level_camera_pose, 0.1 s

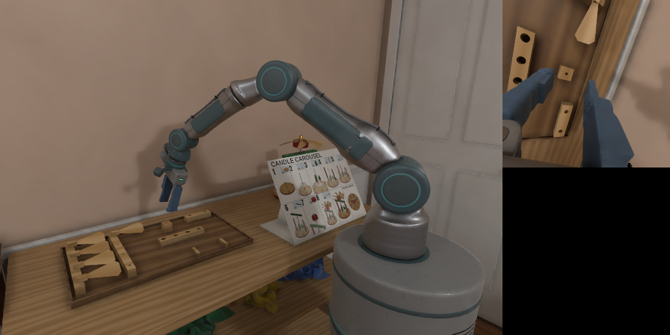R -316 384 1017, -37 92 15, -57 -35 75, 52. Base. Camera 507, 0 25 97, 100 0 0
R421596504463592515443465575052 B500500500

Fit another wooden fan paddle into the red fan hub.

R408601498461592510436465568052
